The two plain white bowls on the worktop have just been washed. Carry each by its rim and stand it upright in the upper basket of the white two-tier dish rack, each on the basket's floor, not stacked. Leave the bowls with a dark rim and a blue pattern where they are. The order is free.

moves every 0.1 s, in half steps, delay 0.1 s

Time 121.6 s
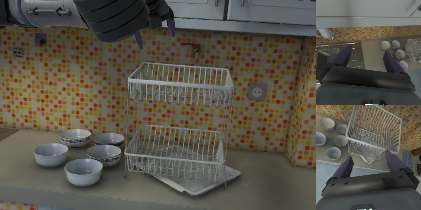C515 R498512487519569570590459516094e480495372 L292500560531565570592499460094e219474463

hold
R503518506
R508546512499498501500
R508572518497496503500
R509590522497494503500
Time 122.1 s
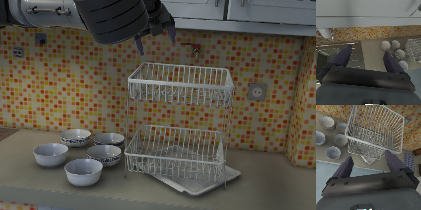C515 R499519489517570570590460517094e480496372 L292500560531565570592499460094e219474463

R505600524497494503500e505526507
R502602524497494503500e507522510
R495604523496494502500e510518512
R490604520496494502460e510520512
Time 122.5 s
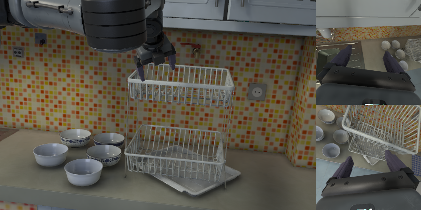C515 R500541494512572569590463523094e481501374 L292500560531565570592499460094e219474463

R481604518496494504460e512520516
R474602517496494504460e513518518
R468600514497494503500e512518516
R458596513497494503500e513518518
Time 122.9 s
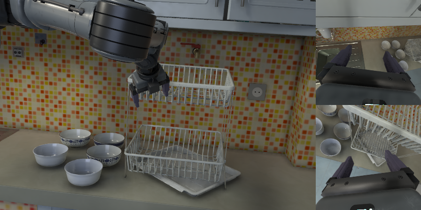C515 R495564499507574567590466528094e484505377 L292500560531565570592499460094e219474463

R451594509497496503500e514518521
R444590508497494503500e514522523
R435584506494494503460e515528528
R428578504494494503470e517526529
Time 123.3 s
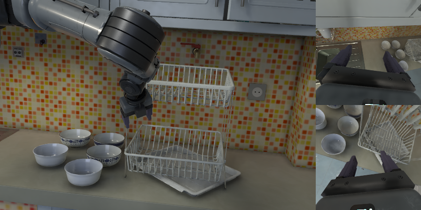C515 R484584501503576565589468532063e487509382 L292500560531565570592499460094e219474463

R434562501497494503500e511522524
R452540499e530482536
R460528499499498501500e563432574
R462524500499498501500e568426598
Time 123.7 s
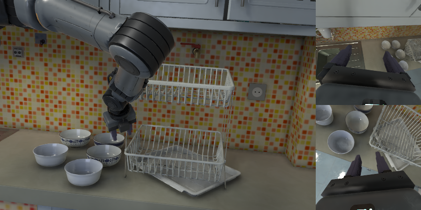C515 R471596501500577564589470536040e492511389 L292500560531565570592499460094e219474463

R456526500497496503500e554448604
R436532498497496503500e548468628
R415538498497496503500e539492655
R399540497497494503500e521522660
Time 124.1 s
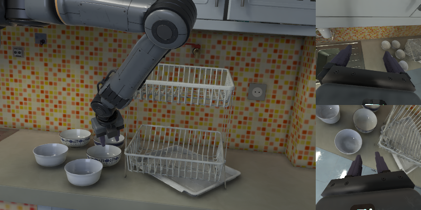C515 R459603501497579562588473539040e505499413 L292500560531565570592499460094e219474463

R398538499497494503500e502548640
R398540499497494503500e486570615
R398544499496494504500e473584592
R407550504496494504500e466588567
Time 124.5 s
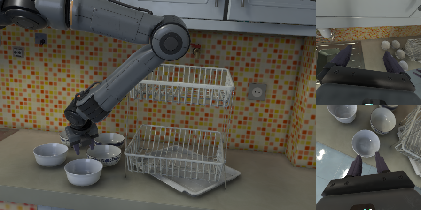C515 R437612500492580560587476544040e506508444 L292500560531565570592499460094e219474463

R420556510497494503500e462586547
R444558516e465570535
R470552518
R489532512
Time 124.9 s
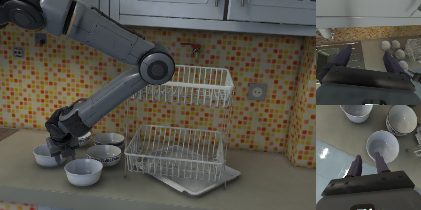C515 R422624503489581558586478546040e498526456 L292499560531565570592499460094e219474463

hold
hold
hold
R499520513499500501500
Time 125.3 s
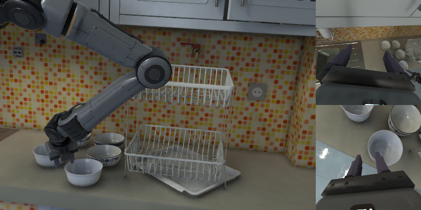C515 R421627504489581558586478546040e496530458 L292500560531565570592499460094e219474463

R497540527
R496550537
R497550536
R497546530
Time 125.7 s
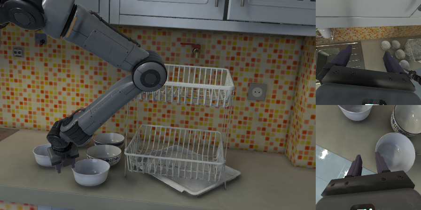C515 R420635510489581558586479547040e493533462 L292500560531565570592499460094e219474463

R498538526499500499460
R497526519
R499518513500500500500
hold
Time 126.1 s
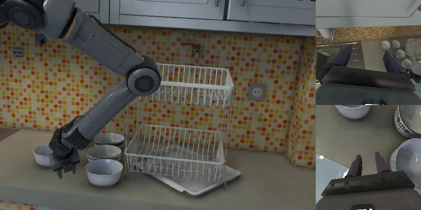C515 R420643515489581557586479547040e489537466 L292500560531565570592499460094e219474463

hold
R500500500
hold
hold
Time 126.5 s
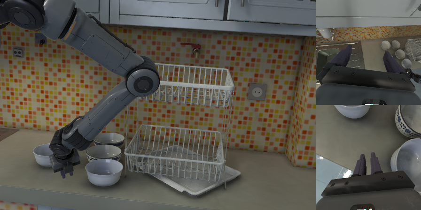C515 R420643516489581557586479547011e489537466 L292500560531565570592499460094e219474463

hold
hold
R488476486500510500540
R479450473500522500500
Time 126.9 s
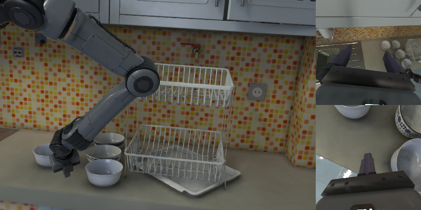C515 R420643516490581558586479546000e489537466 L292500560531565570592499460094e219474463

R480432465500530500500
R493420469500534500500e500500500
R525420482500536500500
R555432502501536499500
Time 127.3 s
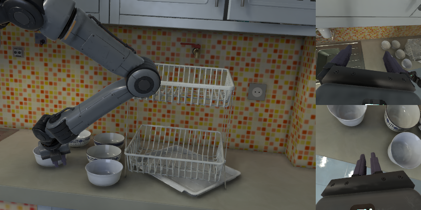C515 R417627509502581558595479525025e489538465 L292500560531565570592499460094e219474463

R575470522501536499500
R574510538500534500500
R558536537500528500500
R537542528500520500500
